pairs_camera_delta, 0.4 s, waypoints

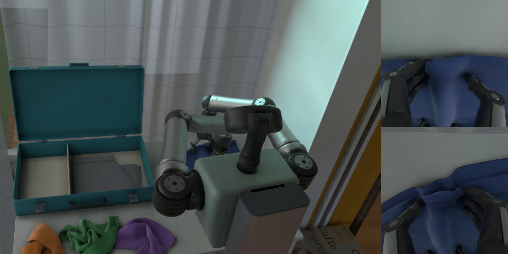R 64 116 2054, -12 80 60, 93 -12 34, 82, tips 0 -52 145, 23 47 147, 0 47 146, -23 47 147. L 118 232 1911, -11 79 60, -95 10 -31, 78, tips 0 50 144, 23 -45 147, 0 -46 146, -23 -46 146. Base. Camera 1320, 13 -80 -59

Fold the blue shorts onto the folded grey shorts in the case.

R: position x=+0 y=+4 z=+2 rotation rx=-0.3 ry=-0.2 rz=+0.1 grip=-48 thumb thumb_x=+0 thumb_y=+36 thumb_z=-5 index index_x=+0 index_y=-19 index_z=-1 middle middle_x=+0 middle_y=-19 middle_z=-1 ring ring_x=+0 ring_y=-19 ring_z=-1 | L: position x=-1 y=+3 z=+2 rotation rx=-0.3 ry=-0.1 rz=+0.1 grip=-46 thumb thumb_x=+0 thumb_y=-35 thumb_z=-6 index index_x=+0 index_y=+16 index_z=-2 middle middle_x=+0 middle_y=+18 middle_z=-1 ring ring_x=+0 ring_y=+18 ring_z=-1 | base forward=+0 left=+0 turn_left=+0.0
